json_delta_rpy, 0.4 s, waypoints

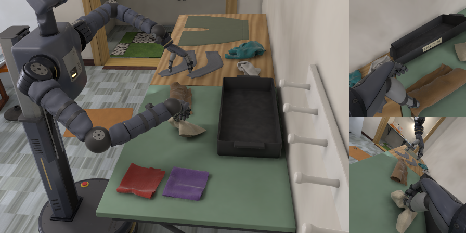R 550 10 92, 1 27 -96, 3 96 27, 0, tips 17 44 123, 21 58 126, 4 55 125, -13 50 122, -28 52 109. L 512 366 152, 2 -21 -98, -100 0 -2, 88, tips 15 5 124, 21 -98 125, 4 -98 125, -13 -99 121, -27 -97 106. Base. Camera 801 -1345 1019, -16 82 -55, 99 15 -6

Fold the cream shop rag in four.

{"right": {"position": {"x": -33.5, "y": -26.8, "z": -22.1}, "rotation": {"roll": 5.5, "pitch": 0.0, "yaw": 0.1}, "thumb": {"thumb_x": -1.4, "thumb_y": 5.0, "thumb_z": -1.7}, "index": {"index_x": -0.9, "index_y": -8.4, "index_z": -2.5}, "middle": {"middle_x": 0.5, "middle_y": -1.9, "middle_z": -0.9}, "ring": {"ring_x": 0.0, "ring_y": -0.1, "ring_z": 0.0}, "little": {"little_x": 0.8, "little_y": 0.2, "little_z": 0.0}}, "left": {"position": {"x": 0.0, "y": 0.0, "z": 0.2}, "thumb": {"thumb_x": 0.1, "thumb_y": -0.5, "thumb_z": 0.0}, "index": {"index_x": 0.0, "index_y": 0.1, "index_z": 0.0}, "middle": {"middle_x": 0.0, "middle_y": -0.2, "middle_z": 0.0}, "ring": {"ring_x": 0.1, "ring_y": -0.1, "ring_z": -0.1}, "little": {"little_x": -0.7, "little_y": -1.4, "little_z": -0.9}}, "base": {"forward": -0.1, "left": 0.0, "turn_left": 0.0}}
